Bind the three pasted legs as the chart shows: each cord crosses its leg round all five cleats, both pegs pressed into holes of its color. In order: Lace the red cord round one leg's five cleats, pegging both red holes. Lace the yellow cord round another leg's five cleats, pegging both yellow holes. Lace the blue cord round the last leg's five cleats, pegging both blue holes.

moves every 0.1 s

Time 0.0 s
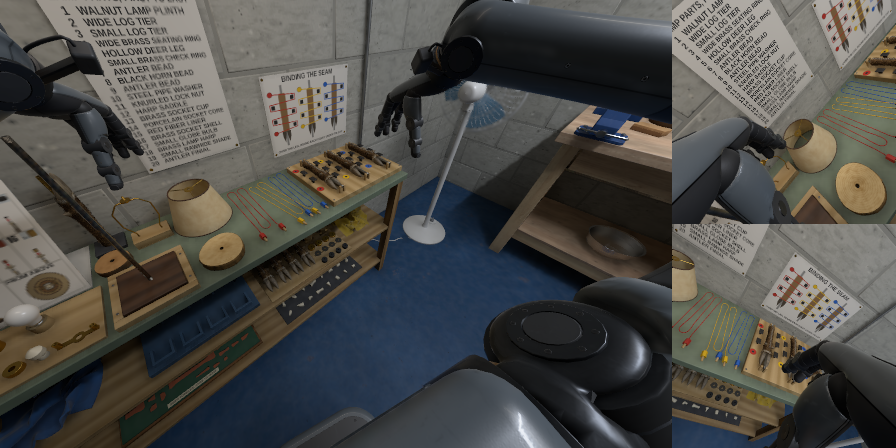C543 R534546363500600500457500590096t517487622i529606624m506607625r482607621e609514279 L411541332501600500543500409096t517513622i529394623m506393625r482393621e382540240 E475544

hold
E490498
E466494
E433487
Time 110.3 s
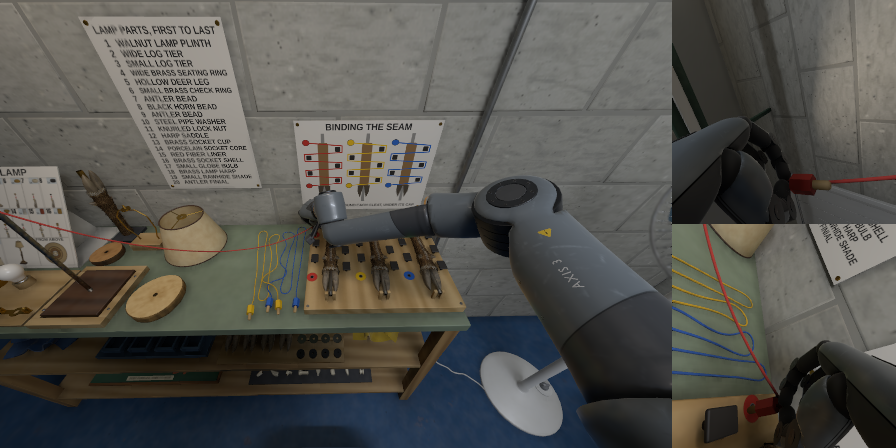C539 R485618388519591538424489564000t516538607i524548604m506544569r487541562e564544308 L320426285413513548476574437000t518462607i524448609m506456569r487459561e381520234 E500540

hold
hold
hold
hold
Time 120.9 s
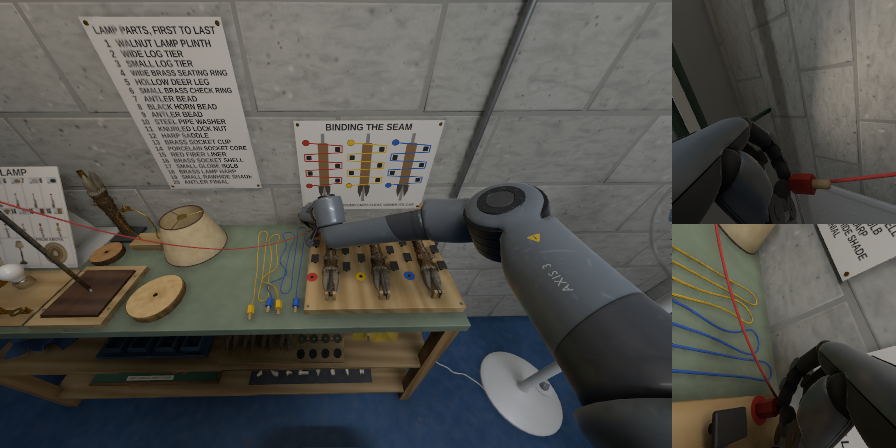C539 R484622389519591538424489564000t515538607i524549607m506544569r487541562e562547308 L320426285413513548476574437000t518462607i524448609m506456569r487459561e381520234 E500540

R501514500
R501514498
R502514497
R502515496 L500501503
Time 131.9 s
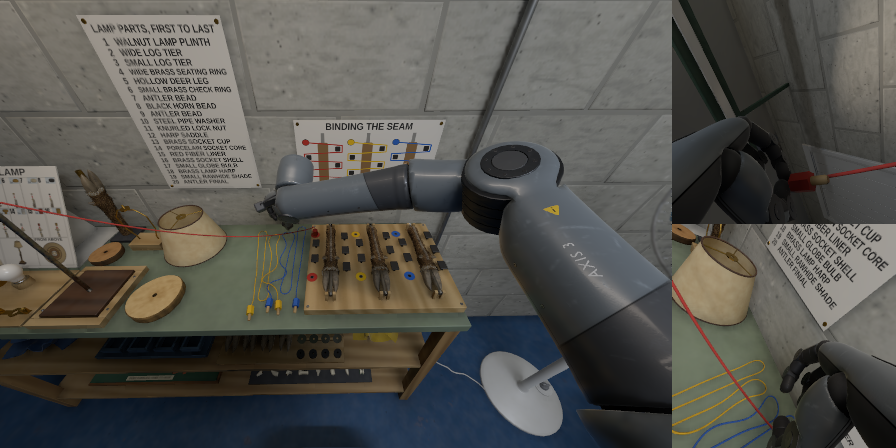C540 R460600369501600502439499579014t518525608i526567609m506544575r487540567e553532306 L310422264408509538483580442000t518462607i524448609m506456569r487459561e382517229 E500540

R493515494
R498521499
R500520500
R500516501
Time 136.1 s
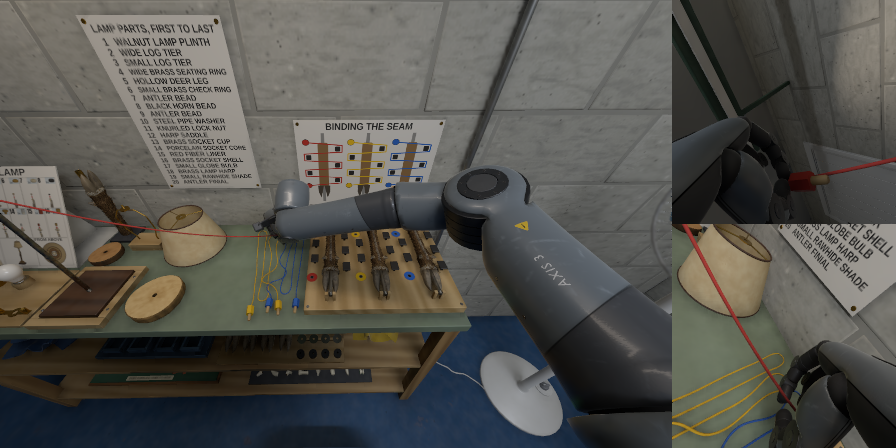C540 R458614367500600500439500579000t518533608i525554609m506544575r487540567e551540307 L310422264408509538484580442000t518461607i524448609m506455564r486457557e382517228 E500540

Rt500504500i500495500
Rt500505499i500495499
R502499500t500505500i500495499 L502500503499501500500
R508493501501501499500t500505500e506490499 L510504521497504500500
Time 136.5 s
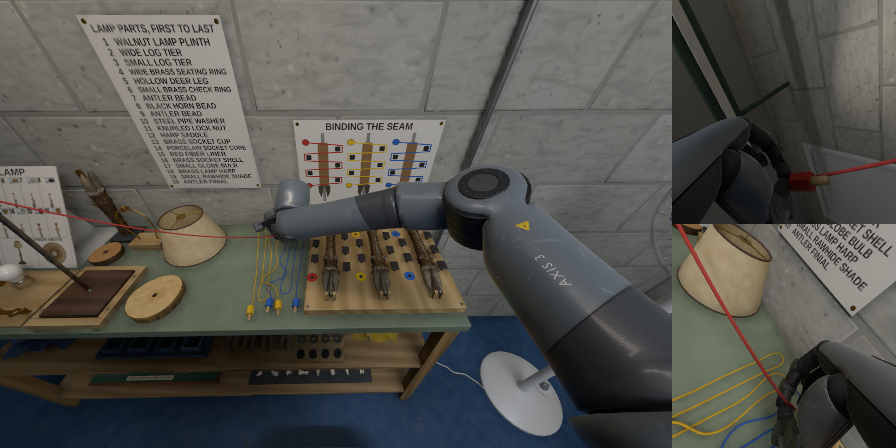C540 R459613367500600500439500579000t518538608i524549609m506544575r487540567e551540307 L311422265408509539483579441000t518461607i524448609m506455564r486457556e382517228 E500540

R516485502503501497500t500504500 L518507539495507500500
R527477505505500495500t500505499 L522510550493509500500
R536471506507500494500t500506499 L524513550493509500500
R538466505508500494500 L525514547493509500500
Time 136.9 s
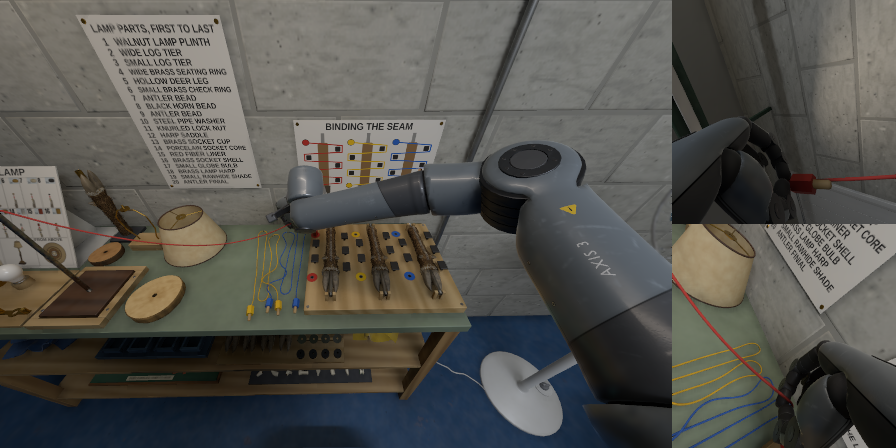C540 R469604369506600508440497580000t517539609i524549610m506544575r487540567e560532306 L319426284413513548476574437000t518461607i524448609m506455564r486457556e381520233 E500540

R537466504507500494500t501507499e527474491 L525515545493509500500
R537466504507500493500t501503498i500497498e524474489 L524518543492509499500
R537467504507500493500t502505497i500494496m500500499r500500499e524476488 L524520542492509498500
R537467505507501493500t502507495i499492494m500500497r500500497 L525522541492509498500e498507511
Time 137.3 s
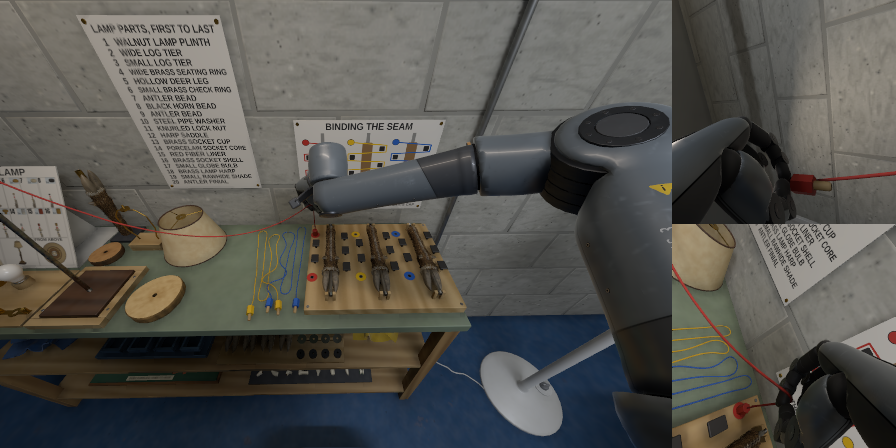C540 R488588372516596521439493579000t516541609i524550610m506544574r487540566e572521302 L331435306421521558468566432000t518461607i524448609m506455564r486457556e380522238 E500540

R537467505507501493500t502508495i499492494 L527523541492509499500e498507510
R538467505507500493500m500500497r500500497 L527525539492509499500
R538466505507500493500m500500497r500500497 L527526537492509498500
R538466505507501493500m500500497r500500497 L527526534492509498500
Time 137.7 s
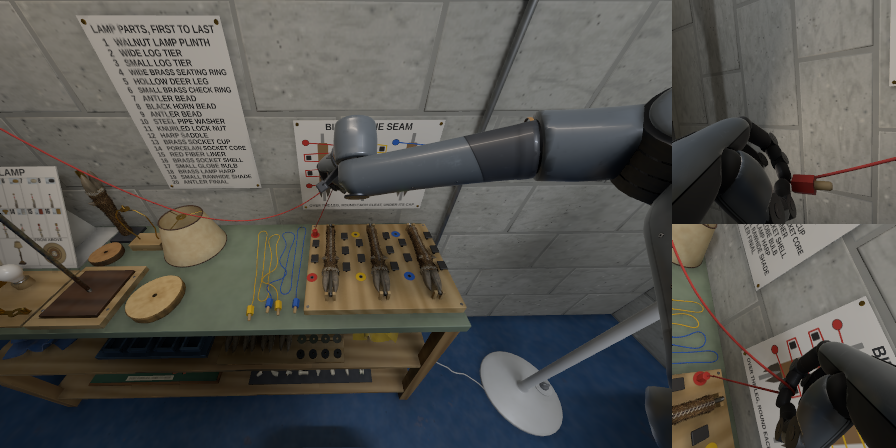C540 R505573375526591532439490578000t516541608i524549609m506544570r487540562e582514295 L343446323429529565460558429000t518461607i524448609m506455564r486457556e379526243 E500540

R536468504506501494500m500500497r500500497 L524524529493508498500
R530475503505500495500m500500497r500500497e516490485 L516516519495505499500
R521481503504500496500m500500497e510491488 L508509509
R511490501m500500497r500501498 L503502501499501500500
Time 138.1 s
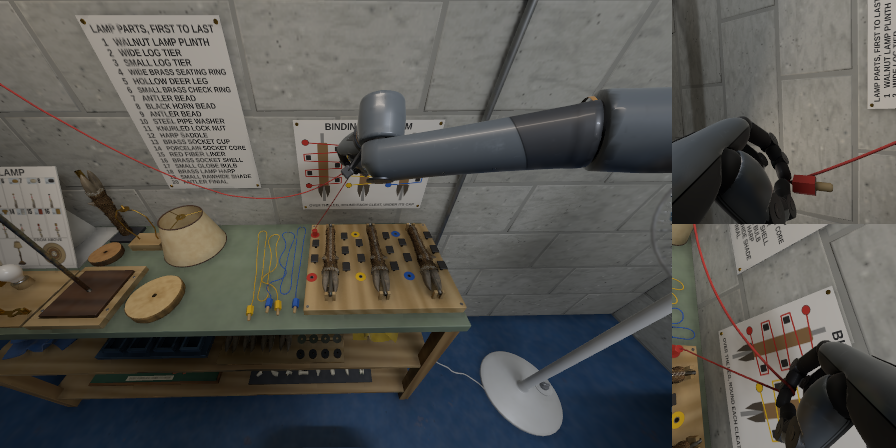C540 R516563377531587538438488578000t516542608i524549609m506544567r487540559e590509288 L349452330434534567456555429000t518461607i524448609m506455564r486457556e379528245 E500540

Rm500500497r500501498 L500501500500501499500
hold
Rm500501498r500501499
Rr500501499
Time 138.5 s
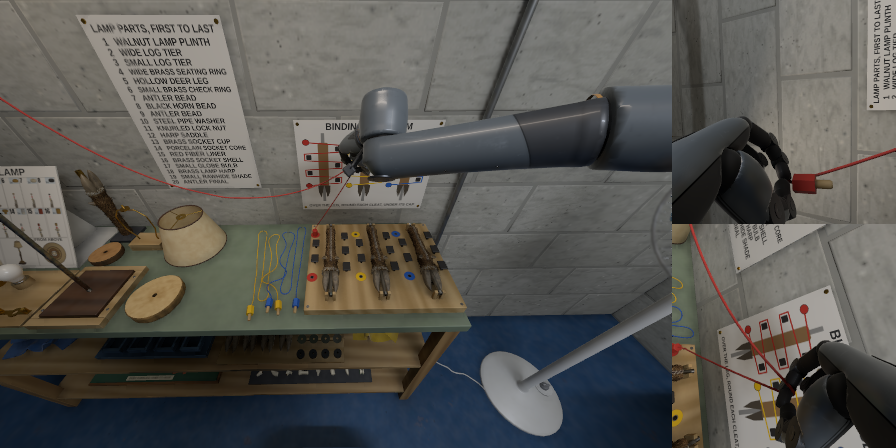C540 R517563377532587538438489578000t516542608i524549609m506544564r487541557e590509288 L349452330434534567456555429000t518461607i524448609m506455564r486457556e379528245 E500540

Rr500501499
R501500500r500501499 L501499500
hold
hold
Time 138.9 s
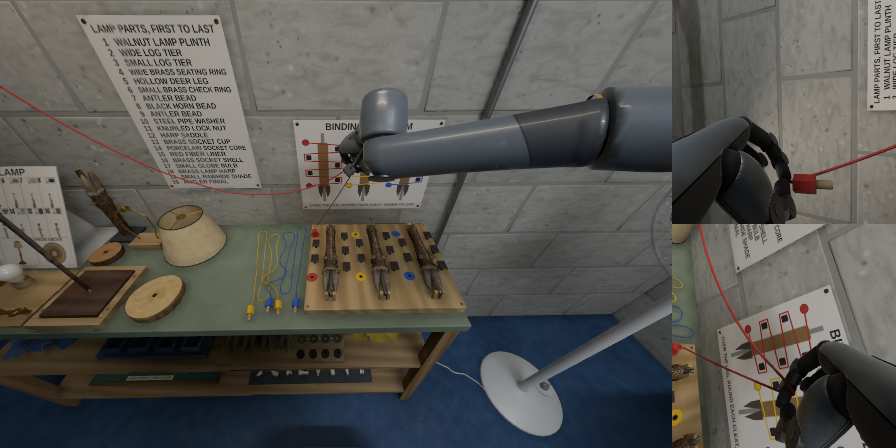C540 R517563377532587538438489578000t516542608i524549609m506545563r486543556e590509288 L350452330434534567456555429000t518461607i524448609m506455564r486457556e379528245 E500540

hold
hold
hold
hold
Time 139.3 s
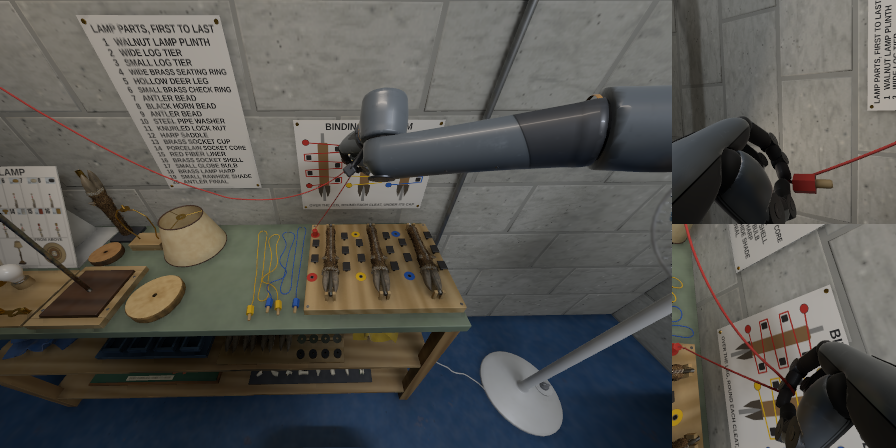C540 R517563377532587538438489578000t516542608i524549609m506545563r486543556e590509288 L350452330434534567456555429000t518461607i524448609m506455564r486457556e379528245 E500540

hold
R499499500 L500500499
hold
hold
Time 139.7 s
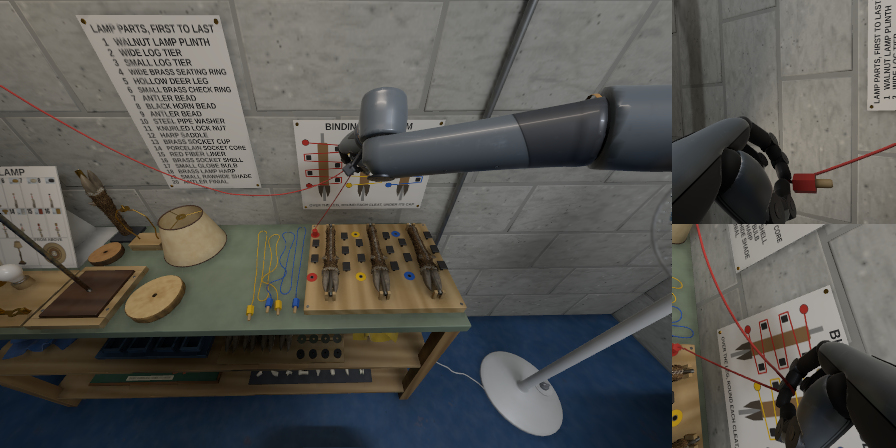C540 R516563377532587538438489578000t516542608i524549609m506545563r486543556e590509288 L349452330434534567456555429000t518461607i524448609m506455564r486457556e379528245 E500540

hold
hold
hold
hold
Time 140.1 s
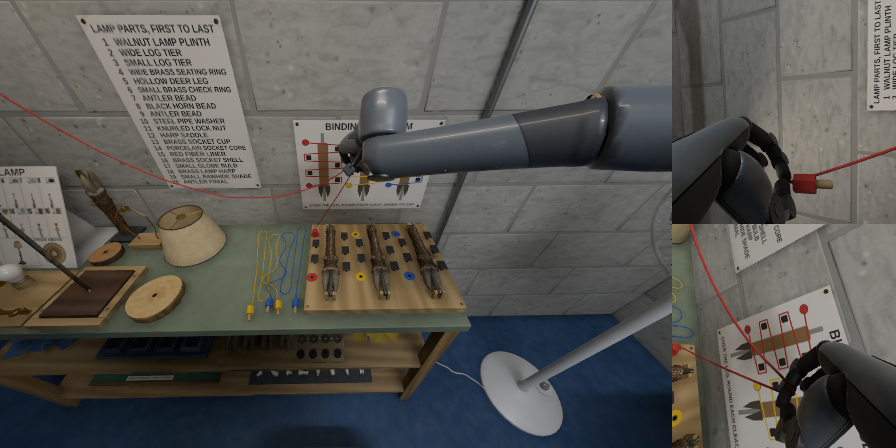C540 R516563377532587538438489578000t516542608i524549609m506545563r486543556e590509288 L350452330434534567456555429000t518461607i524448609m506455564r486457556e379528245 E500540

hold
hold
hold
hold
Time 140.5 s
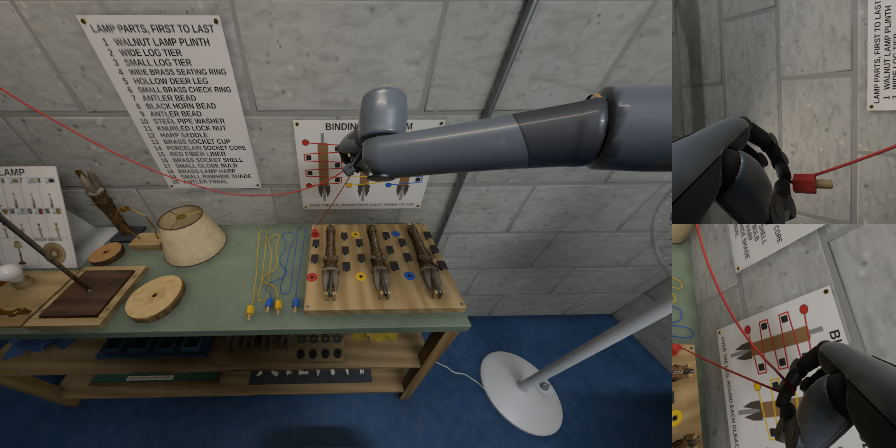C540 R516563377532587538438489578000t516542608i524549609m506545563r486543556e590509288 L349452330434534567456555429000t518461607i524448609m506455564r486457556e379528245 E500540

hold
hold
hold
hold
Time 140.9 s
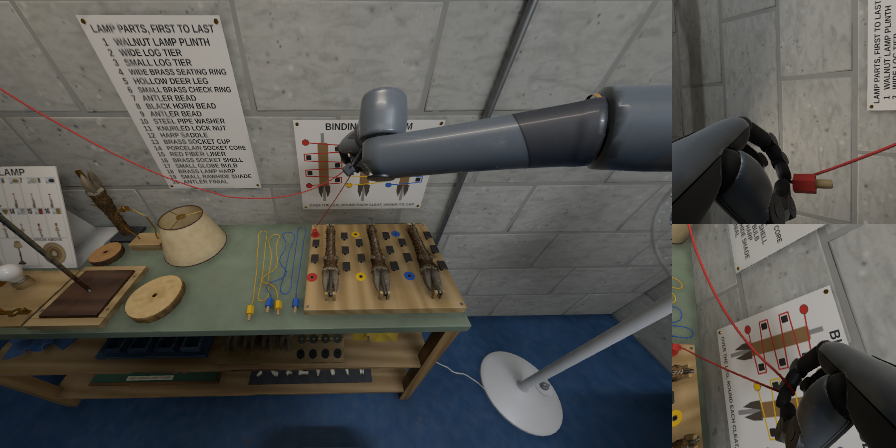C540 R516563377532587538438489578000t516542608i524549609m506545563r486543556e590509288 L349452330434534567456555429000t518461607i524448609m506455564r486457556e379528245 E500540

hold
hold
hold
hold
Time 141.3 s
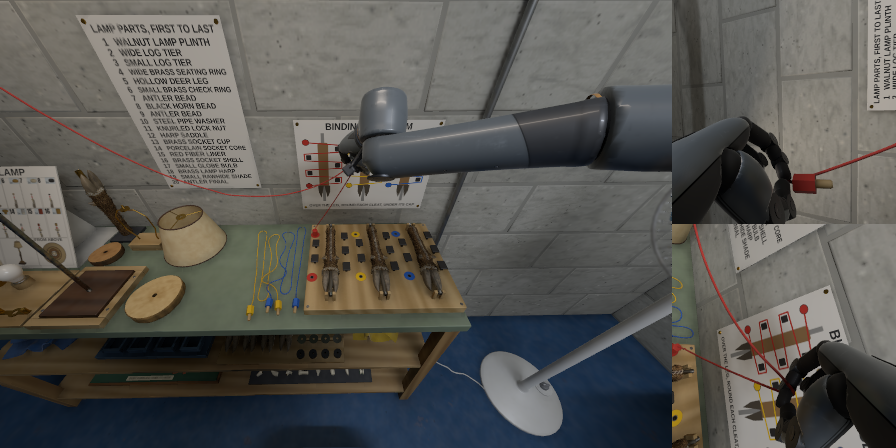C540 R516563377532587538438489578000t516542608i524549609m506545563r486543556e590509288 L349452330434534567456555429000t518461607i524448609m506455564r486457556e379528245 E500540

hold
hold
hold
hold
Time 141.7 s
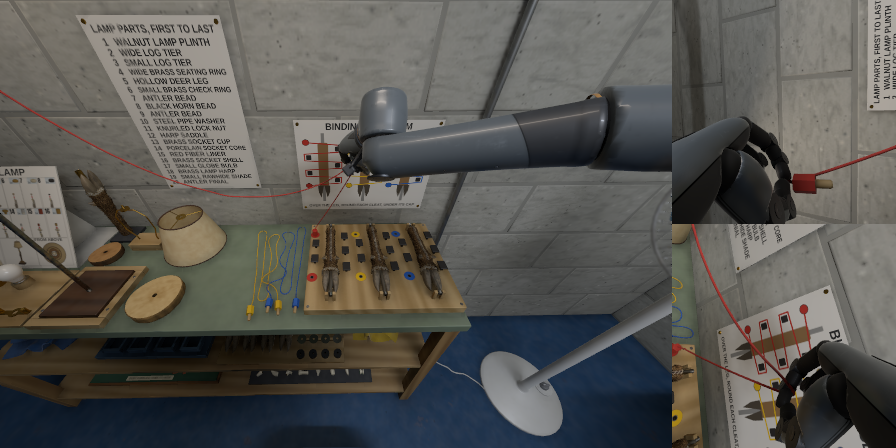C540 R516563377532587538438489578000t516542608i524549609m506545563r486543556e590509288 L349452330434534567456555429000t518461607i524448609m506455564r486457556e379528245 E500540

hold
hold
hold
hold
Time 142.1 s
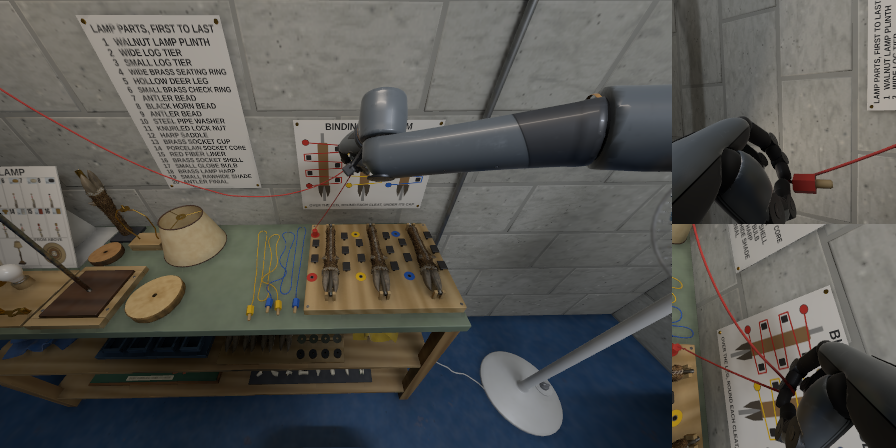C540 R516563377532587538438489578000t516542608i524549609m506545563r486543556e590509288 L349452330434534567456555429000t518461607i524448609m506455564r486457556e379528245 E500540

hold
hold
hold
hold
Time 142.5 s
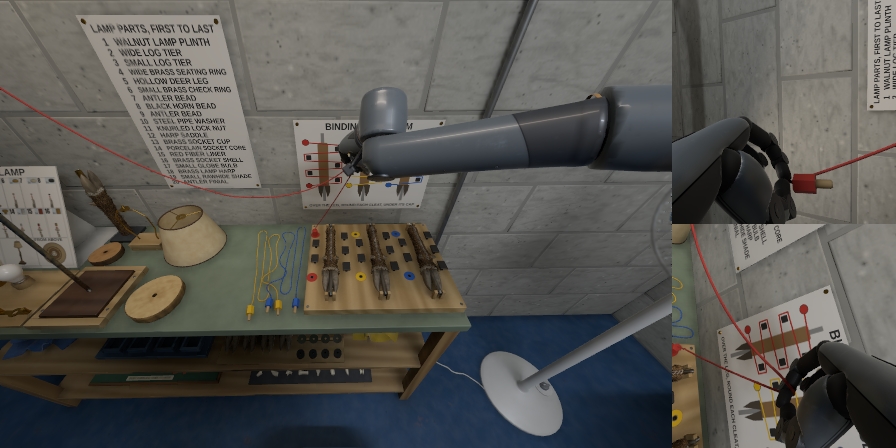C540 R516563377532587538438489578000t516542608i524549609m506545563r486543556e590509288 L349452330434534567456555429000t518461607i524448609m506455564r486457556e379528245 E500540

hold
R499511500 L504504504499501500500
R498523501 L508508508498502500500
R496535505 L509510510497503500500
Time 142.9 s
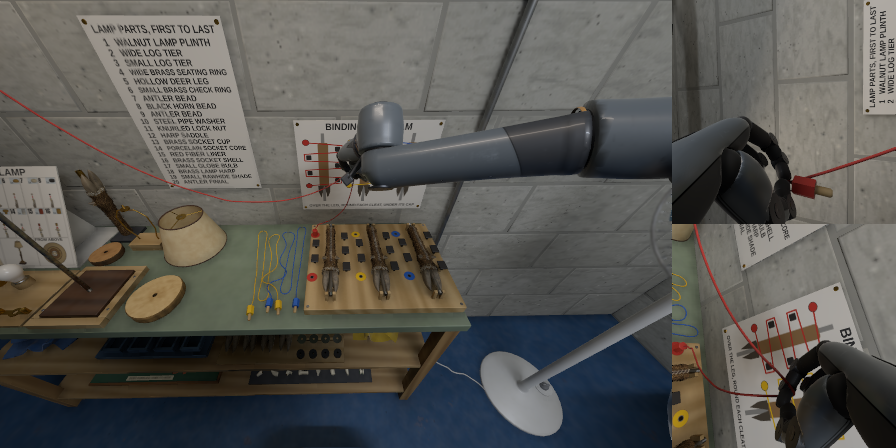C540 R516569378532587538438489578000t516542608i524549609m506545563r486543556e590511290 L352454332436536568455554429000t518461607i524448609m506455564r486457556e379529246 E500540

R494540510501500500500 L509510511497503499500
R491532518e485515516 L510511511497503499500
R489521525 L512513511496503499500
R492518527 L514516512496504499500
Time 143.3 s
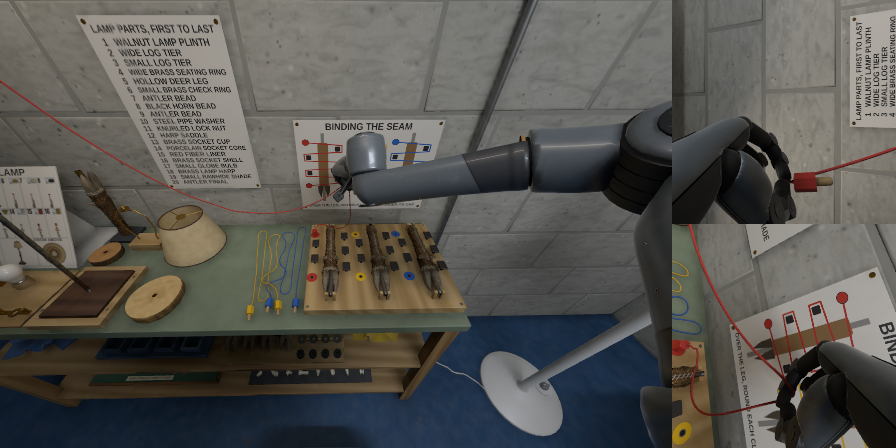C540 R512582386532587538438489578000t516541608i524549609m506545563r486543556e584518296 L356460337439540569452550428000t518461607i524448609m506455564r486457556e379530247 E500540

R497522525 L516518514495505499500
R506525517 L516517514495505499500
R515527506 L515515512496504499500
R522525496 L512512508497503499500
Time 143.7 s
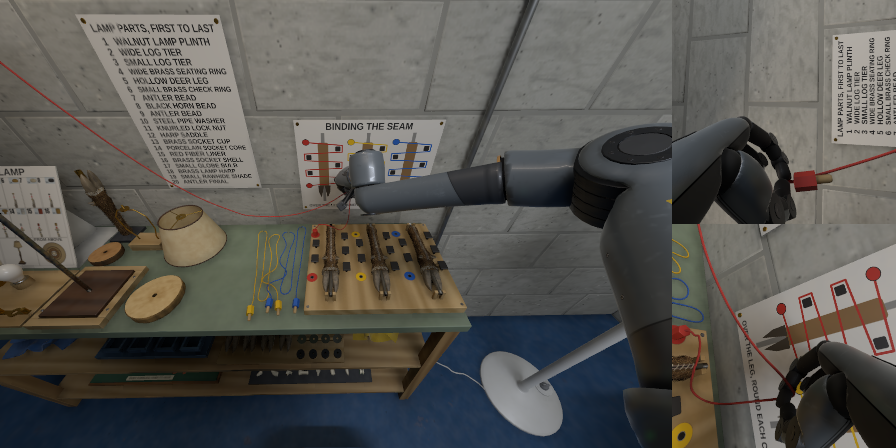C540 R515593391532587538438489578000t516542608i524549609m506545563r486543556e582525300 L363467343444545570448546428000t518461607i524448609m506455564r486457556e378532249 E500540

R522522487500500500500e519507494 L508507504498502499500
R515518478498501502500e518502492 L504503502
R506514472496502504500 L501501500
R496512469493503507500 L498499498
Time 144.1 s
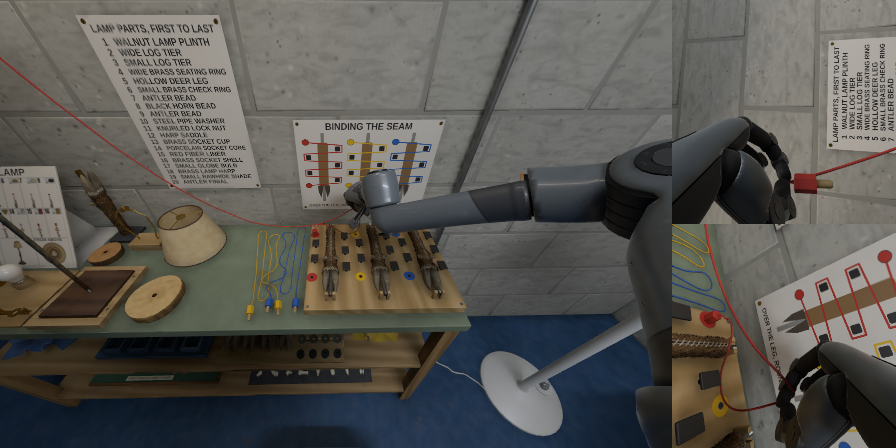C540 R520601381529590534440489580000t516542608i524549609m506545563r486543556e590527297 L364469344446547570448546428000t518461607i524448609m506455564r486457556e378533250 E500540

R488512470491504509500 L497496497500499500500
R481512475490504510500 L495494496501498500500
R475512480489504510500 L494493495502498501500
R470513487489504510500e485503509 L492492494503498501500
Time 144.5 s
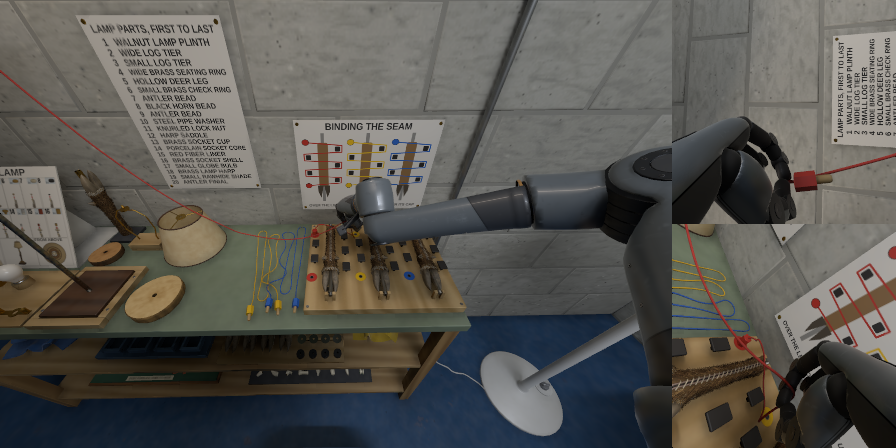C540 R511606370517597518447493585000t516542608i524549609m506545563r486543556e590529297 L362466342444545569449547428000t518461607i524448609m506455564r486457556e378532250 E500540

R468513494490504510500 L490490492503498501500
R466513499491503509500 L488487490503497501500
R465514501492503507500 L487484488504496501500
R461513501496502505500 L487484487504496501500
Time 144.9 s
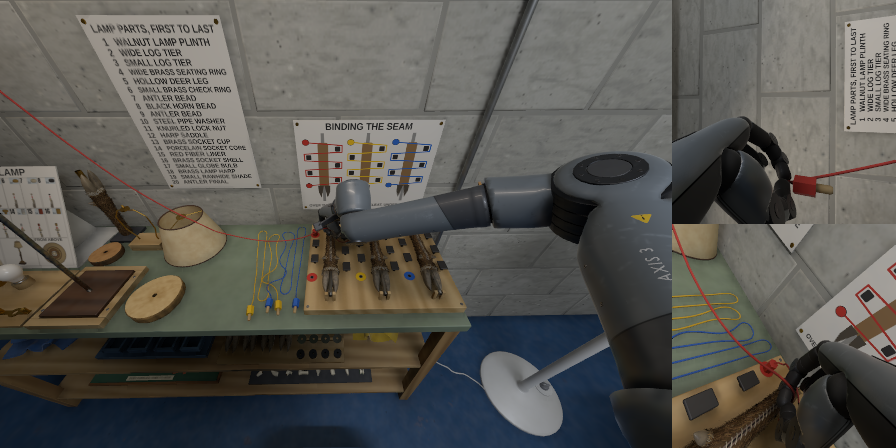C540 R498611369506600506451498587000t516542608i524549609m506545563r486543556e581533302 L358461338440541569451550428000t518461607i524448609m506455564r486457556e378530248 E500540

R457511500498502503500e467512512 L488485488504497501500
R456502499e464506510 L489487489504497501500
R458490500500501501500e467499506 L489489490503497501500
R472473503500501502500e478489502 L488487488504496501500
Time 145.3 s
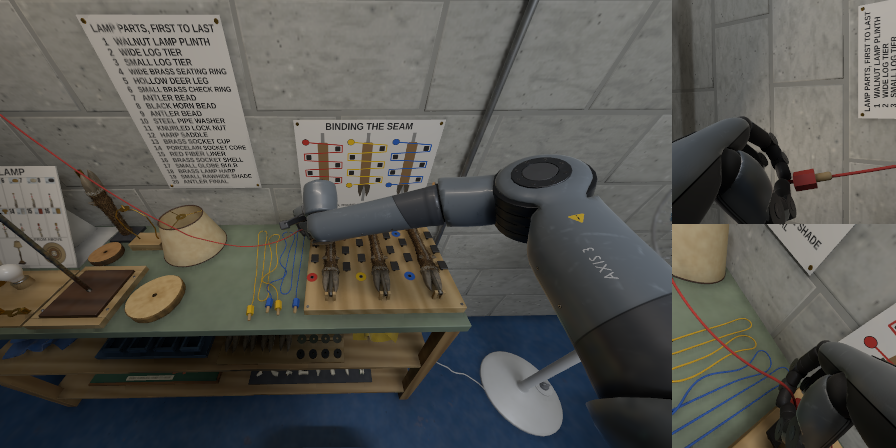C540 R477611369503600503453499588000t516542608i524549609m506545563r486543556e567536306 L352455333436536568454553429000t518461607i524448609m506455564r486457556e379528246 E500540

R488458506 L487484484505496501500
R497449508499501501500 L486482481505495501500
R500449508499501501500 L486482481504495501500
R501449509499501501500e498479495 L489488487503497501500
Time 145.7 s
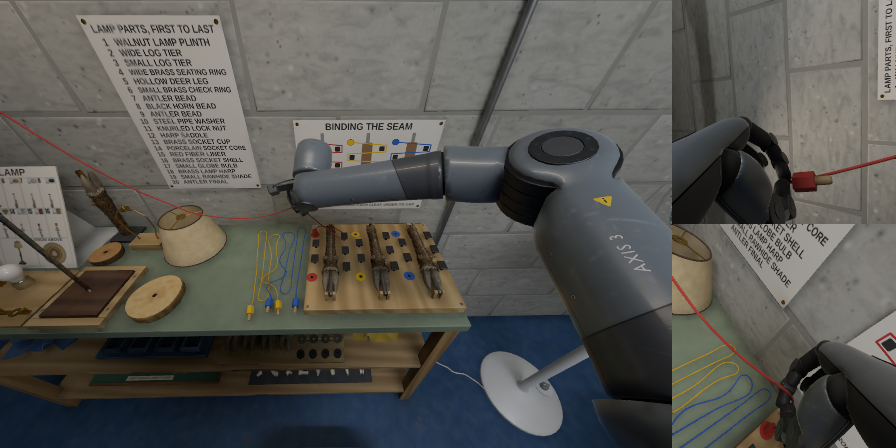C540 R476590373502600502455499589000t516542608i524549609m506545563r486543556e564528305 L345448325431531566458557429000t518461607i524448609m506455564r486457556e379526244 E500540

R502450509499501501500e498479494 L494495493502498501500
R501450509499501501500e495481495 L499500499
R500452508499501501500e493484495 L502501502500500500500
R500461507499501501500 L502501502
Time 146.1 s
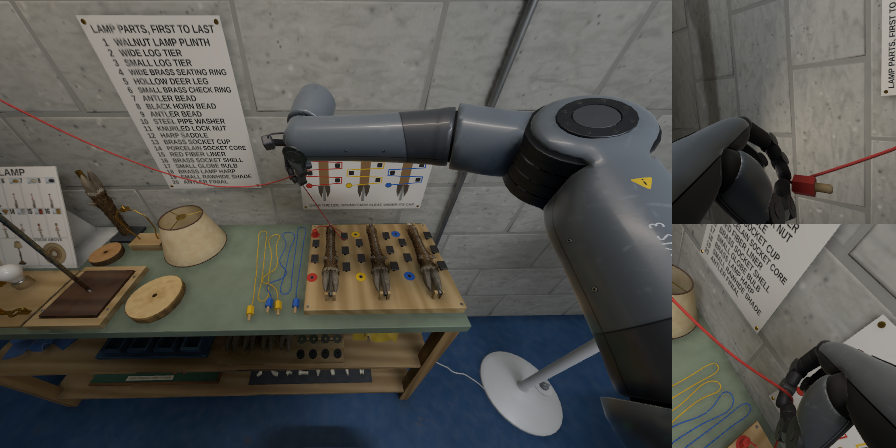C540 R476569377500600500456500590000t516542607i524549609m506545563r486543556e562520302 L345447325431530565459558430000t518461607i524448609m506455564r486457556e379527244 E500540

R500472504 L501501501499501500500
R500485502 L501501501
R500495501
hold
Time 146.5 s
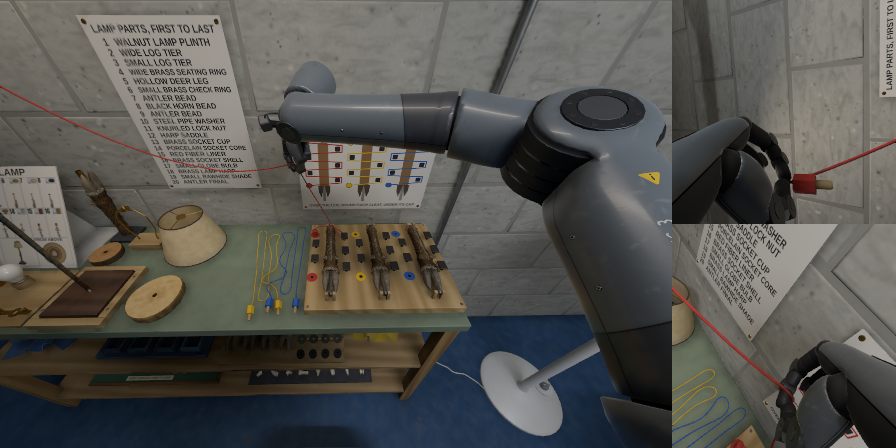C540 R476564378500600500457500590000t515542607i524549609m506545563r486543556e561518302 L345448325431531566458557429000t518461607i524448609m506455564r486457556e379526244 E500540

hold
hold
hold
hold
